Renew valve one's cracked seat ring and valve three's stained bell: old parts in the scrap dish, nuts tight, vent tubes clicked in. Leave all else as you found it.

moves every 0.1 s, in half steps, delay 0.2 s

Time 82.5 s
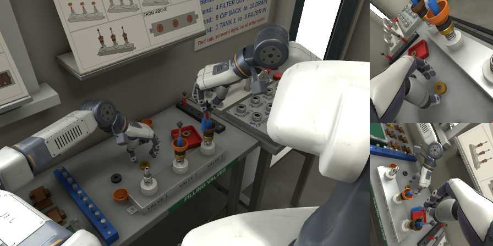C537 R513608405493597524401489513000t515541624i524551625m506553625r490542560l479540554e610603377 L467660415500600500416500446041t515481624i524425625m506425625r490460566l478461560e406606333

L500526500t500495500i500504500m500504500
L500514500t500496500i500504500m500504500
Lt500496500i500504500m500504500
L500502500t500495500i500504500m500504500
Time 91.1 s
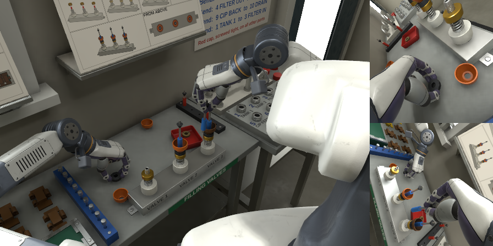C537 R513608405493597524401490513000t515541624i524551625m506553625r490542560l479540554e610603377 L448663401500600500417500444022t515473624i524436625m507435625r490460561l479460555e397605315

L531438478500440500500t500491498r500499497l500500498
L537442476500432500500t500489498i500505499m500506498l500500498
L540446475500428500500t500487498i500506499r500499498l500499498
L542444474500426500500r500499498e501480510
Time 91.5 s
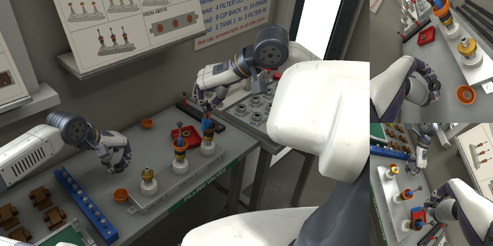C537 R513608405493597524401489513000t515541624i524551625m506553625r490542560l479540554e610603377 L452652398500600500439500421023t515474624i523436625m506436625r490459559l479460553e395602310

L548440471500422500500t501487497e510478532
L553438469499420498500r500499499e518476557
L556440466499424498500r499499499e530472579
L555448468500434500500e537466587
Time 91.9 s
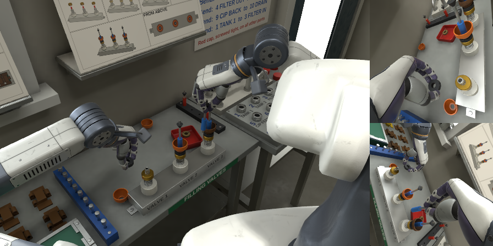C537 R513608405493597524401490513000t515541624i524551625m506553625r490542560l479540554e610603377 L461640392500600500488500401022t515473625i524436626m506435625r490458557l478459551e395598311

L546470471498448501500
L535494477498460501500
L521518487498476501500
L509528495
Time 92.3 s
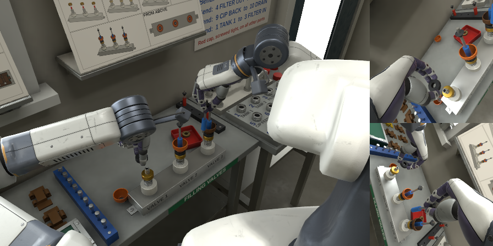C537 R513608405493597524401489513000t515541624i524551625m506553625r490542560l479540554e610603377 L472631385500600501534501406022t515473625i524436626m506435625r490458556l478459551e403592329

L502522499498498499500
hold
L500502500498500501500
hold
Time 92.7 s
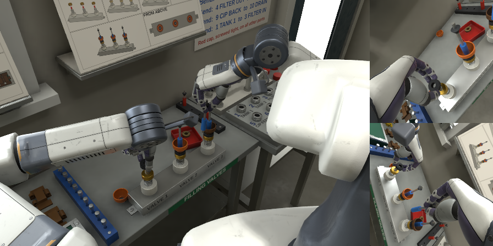C537 R513608405493597524401490513000t515541624i524551625m506553625r490542560l479540554e610603377 L474635384500600500538500407022t515473625i524436626m506435625r490458556l478459551e405593332

hold
L503500497
L505500494
hold
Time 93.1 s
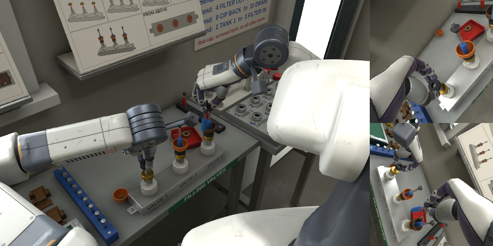C537 R513608405493597524401489513000t515541624i524551625m506553625r490542560l479540554e610603377 L474635384500600500538500407022t515473625i524436626m506435625r490458556l478459551e405593332

hold
hold
L500506500
L499514498
L499518498
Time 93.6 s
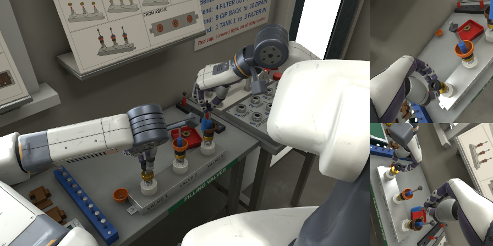C537 R513608405493597524401489513000t515541624i524551625m506553625r490542560l479540554e610603377 L474635384500600500538500407022t515473625i524436626m506435625r490458556l478459551e405593332

L500518500
L500516500
hold
hold
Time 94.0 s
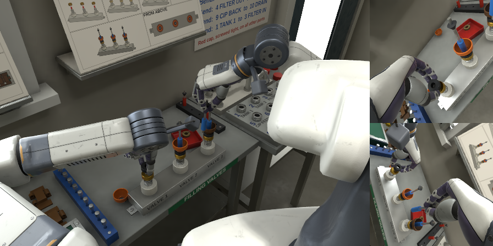C537 R513607405493597524401489513000t515541624i524551625m506553625r490542560l479540554e610603377 L474637383500600500538500407022t515474625i524437625m506436625r490458556l478459551e405594332

L498512499498544499500
L498512499498588499500
L497510497500608500500e452510400
L497502497502604499500
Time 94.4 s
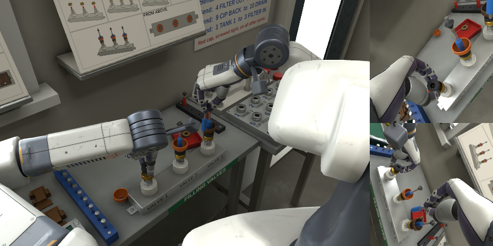C537 R513608405493597524401489513000t515541624i524551625m506553625r490542560l479540554e610603377 L474638383500600499519499402022t515474625i524437625m506435625r490458556l478459551e400596324

L499498498502602499500
L498498499501598498500
L498498501501580498500t501494499i499504499m500505499
L499500504501544498500t500499500i500501500m500501500
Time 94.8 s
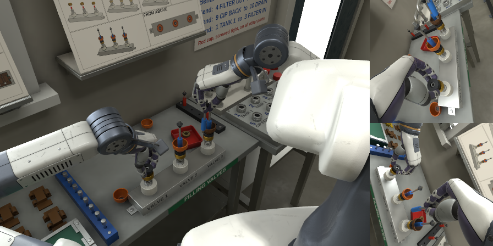C537 R513608405493597524401489513000t515541624i524551625m506553625r490542560l479540554e610603377 L474639383499600499457499410022t515472624i524436626m506434626r489458556l478459551e396597313

L500502506500496500500t500502500i500498500m500498500
L500502506500450500500t500503500i500496500m500496500
L500502506500418500500t499506499i500491499m500493499r500501502l500501502
L500502506500406500500t499506499i499491499r500500504e512490534
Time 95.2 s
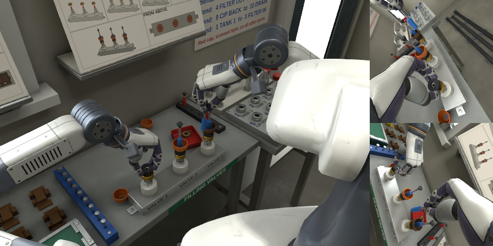C537 R513608405493597524401489513000t515541624i524551625m506553625r490542560l479540554e610603377 L474639384500600500430500429024t516474625i525435626m506434626r490458556l478459551e396598312

L500500508502408499500t499503500i499495500m500497500r500501503l501502505
L502500512502436499500t499500500i499500500r500501506l501501503
L500502515500472500500t500498500
L490502516i500501500r500501505l500500502
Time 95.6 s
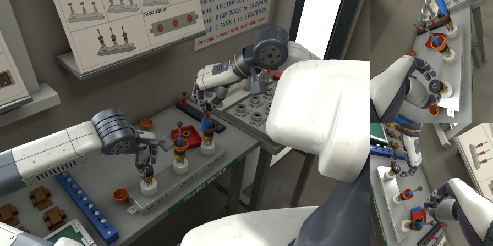C537 R513608405493597524401490513000t515541624i524551625m506553625r490542560l479540554e610603377 L474640385500600500490500401039t514481624i524426625m506427626r490459560l478460555e398596320

L480502517t503493500r500500502
L480502525t502491499r500500502l500500502
L487502533t502489499
L502502535t502487499l501500502
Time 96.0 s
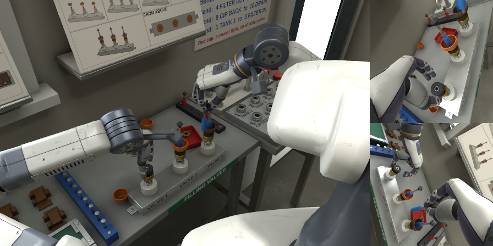C537 R513607405493597524401489513000t515541624i524551625m506553625r490542560l479540554e610603377 L472640387500600500496500400043t515486625i524427625m506427626r490460565l478461557e399596320

L518502530t504486499
L531500520t506488499
L537500505t508493499
L532502488t507500500e510494520
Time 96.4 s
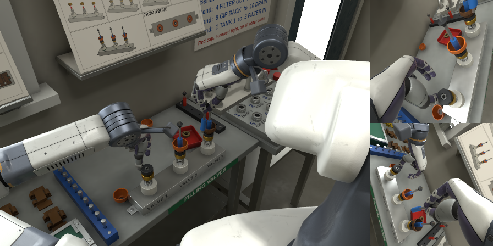C537 R512608405493597524401490513000t515541624i524551625m506553625r490542560l479540554e610603377 L471640393500600500496500400035t510477624i524427625m506427626r490460566l479461559e400597323

L523502478t501505501e505492509
L508500472t498508501
L497500470t497509501
L481502472t495511502
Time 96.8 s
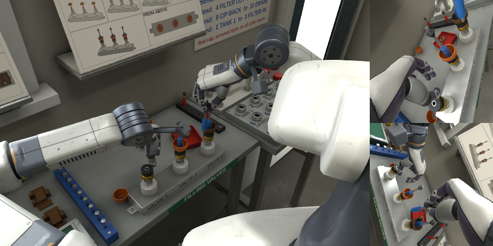C537 R513608405493597524401489513000t515541624i524551625m506553625r490542560l479540554e610603377 L477640392500600500496500400028t519470623i524427625m506427626r490460566l479461559e402596328

L470504478t493512502
L462504493t491511501
L461504510t487507500
L472502525t488500499
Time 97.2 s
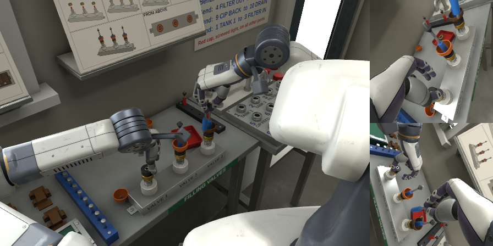C537 R513608405493597524401489513000t515541624i524551625m506553625r490542560l479540554e610603377 L476640387500600500496500400035t523478625i524427625m506427626r490460566l479461559e400596323

L485500532t492495499
L503500530t498494499
L516500526t501494500
L526500517t504494500
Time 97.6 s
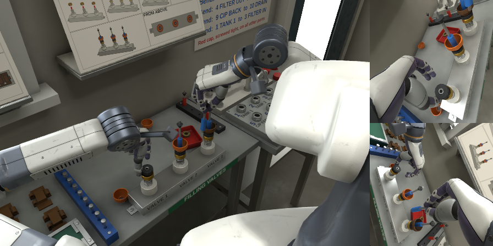C537 R513608405493597524401490513000t515541624i524551625m506553625r490542560l479540554e610603377 L470641390500600500496500400043t509486624i524427625m506427626r490460566l479461559e399597321

L531500505t507494501
L532500490t511495501
L528502477t512500501
L515504466t512506502
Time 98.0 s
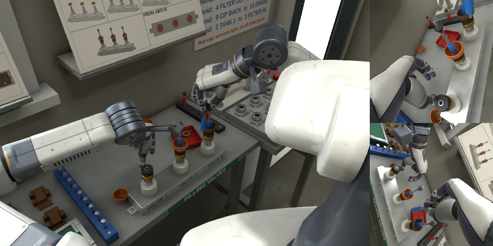C537 R512608405493597524401490513000t515541624i524551625m506553625r490542560l479540554e610603377 L475640394500600500495500400031t506474623i524427625m506427626r490460566l479461559e402596327

L499504463t508510502
L482504468t503512502
L472504477t498512502
L475504487t494510501
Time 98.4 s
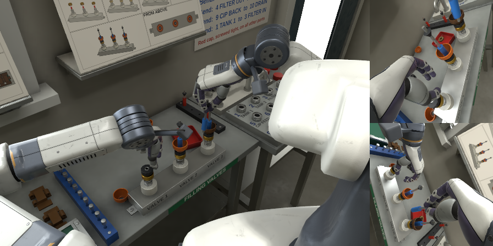C537 R513608405493597524401489513000t515541624i524551625m506553625r490542560l479540554e610603377 L478640390500600500495500400028t522470623i524427625m506427626r490460566l479461559e402597326

L486504496t492507500
Lt491502500
Lt491499499
Lt491496499
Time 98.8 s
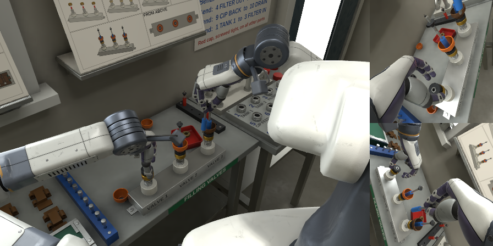C537 R513608405493597524401489513000t515541624i524551625m506553625r490542560l479540554e610603377 L474641386501600500496500400042t522485625i524427625m506427626r490460566l479461559e399597322

Lt492494499
Lt494493499
L496500501t496492499
L487500506t497491499
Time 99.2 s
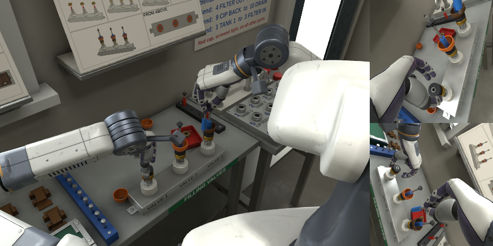C537 R513608405493597524401489513000t515541624i524551625m506553625r490542560l479540554e610603377 L474641386500600500496500400043t515486625i524427625m506427626r490460566l479461559e399597322

L477498513t498490499e493492483
L476498524t499489499
L485500532t501488499
L502502533t503489499
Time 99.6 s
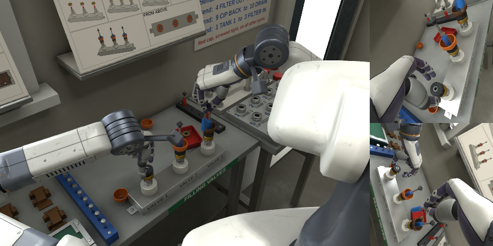C537 R513608405493597524401489513000t515541624i524551625m506553625r490542560l479540554e610603377 L472641387500600500496500400042t511484624i524427625m506427626r490460566l479461559e399597320

L517500528t505491500
L526500517t506494500
L531500505t506499500
L529500491t504503500
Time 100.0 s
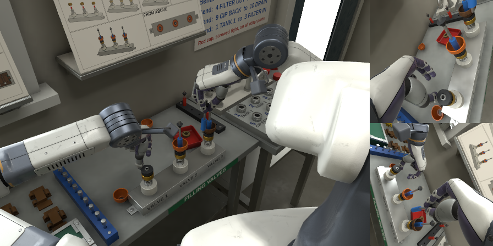C537 R513608405493597524401490513000t515541624i524551625m506553625r490542560l479540554e610603377 L471641393500600500496500400031t510473623i524427625m506427626r490460566l479461559e400596323

L523500478t503505501
L512502471t501507501
L498502467t500510502
L482504470t498512502
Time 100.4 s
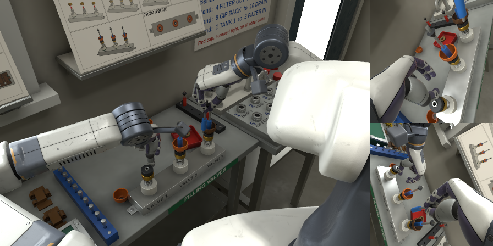C537 R513608405493597524401489513000t515541624i524551625m506553625r490542560l479540554e610603377 L477640393500600500496500400026t516469623i524427625m506427626r490460566l479461559e402596328

L470504478t495513502
L464504492t492513501
L461504508t488509500
L469502522t488502499
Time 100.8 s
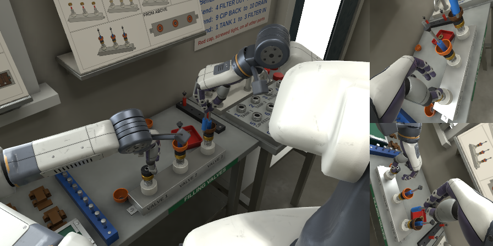C537 R513608405493597524401489513000t515541624i524551625m506553625r490542560l479540554e610603377 L476641387500600500495500400034t524476624i524427625m506427626r490460566l479461559e400596323

L482500531t491495499
L502500533t495492499
L515500529t499492500
L524500518t503491500
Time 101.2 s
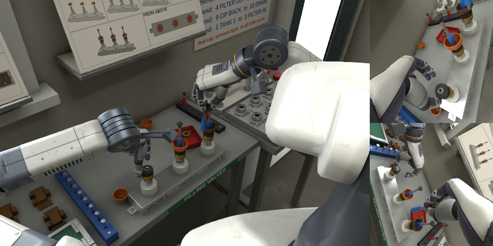C537 R513608405493597524401490513000t515541624i524551625m506553625r490542560l479540554e610603377 L470641390500600500496500400045t511487624i524427625m506427626r490460566l479461559e399597320

L531500505t507491500e515494529
L533500492t510494501e511494522
L529502479t511499501e505492511
L517504468t510504502e497498497
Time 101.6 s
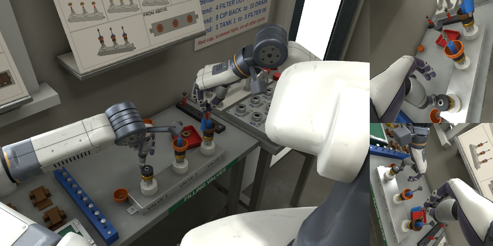C537 R512608405493597524401490513000t515541624i524551625m506553625r490542560l479540554e610603377 L474641394500600500495500400034t505476623i524427625m506427626r490460566l479461559e401597326

L501504462t507509502
L482504468t503512502
L472504477t499513502
L475504487t494512501
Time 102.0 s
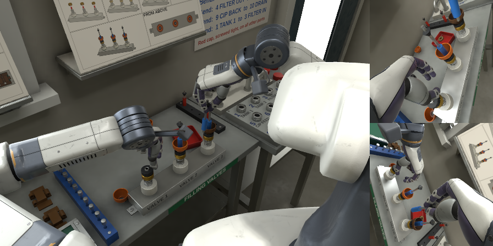C537 R513608405493597524401489513000t515541624i524551625m506553625r490542560l479540554e610603377 L478641389500600500495500400027t522470623i524427625m506427626r490460566l479461559e401596325

Lt492509501
Lt491504500
Lt490499500
Lt490496499
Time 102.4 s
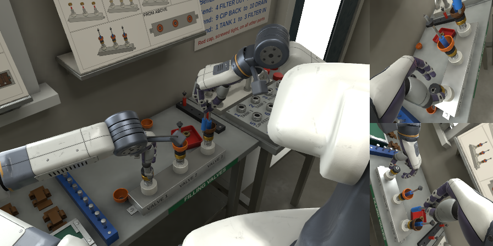C537 R513608405493597524401489513000t515541624i524551625m506553625r490542560l479540554e610603377 L474641387500600500496500400043t522485625i524427625m506427626r490460566l479461559e399596322

Lt492494499
Lt494493499
Lt496492499
L493500504t497491499
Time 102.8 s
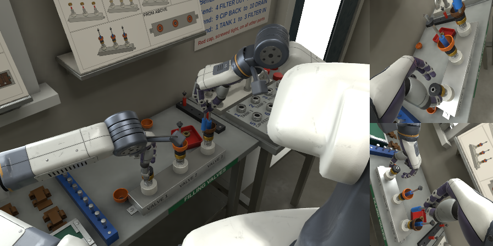C537 R513608405493597524401489513000t515541624i524551625m506553625r490542560l479540554e610603377 L474641386500600500496500400043t514486625i524427625m506427626r490460566l479461559e399596322

L482500510t499490499
L476500518t500489499
L480500529t501488498
L494500533t502488498
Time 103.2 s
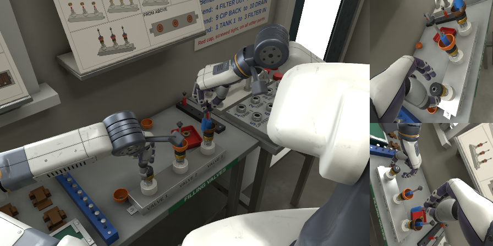C537 R513608405493597524401489513000t515541624i524551625m506553625r490542560l479540554e610603377 L473641387500600500495500400042t511485625i524427625m506427626r490460566l479461559e399597321

L510500532t504490499
L524500522t505493499
L530500510t506496500
L530500497t505501501
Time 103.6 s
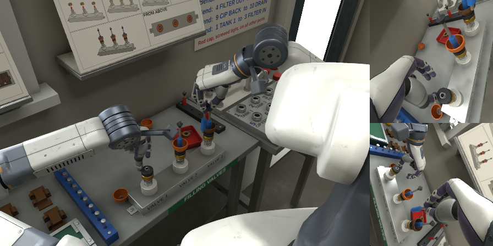C537 R513608405493597524401490513000t515541624i524551625m506553625r490542560l479540554e610603377 L471641393500600500496500400032t510475623i524427625m506427626r490460566l479461559e400597322

L526502484t504504501
L517502474t502505501
L503502468t501508502
L488502468t500511502
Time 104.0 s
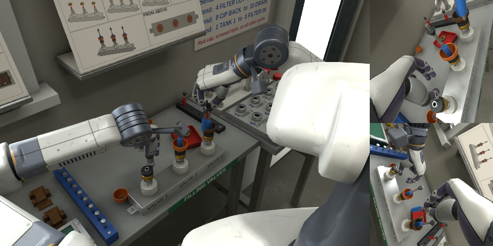C537 R513608405493597524401489513000t515541624i524551625m506553625r490542560l479540554e610603377 L477641392500600500496500400026t517469623i524427625m506427626r490460566l479461559e402597328

L475502474t497513502
L466504485t493513502
L461504502t490511501
L465502517t488505500e492496480
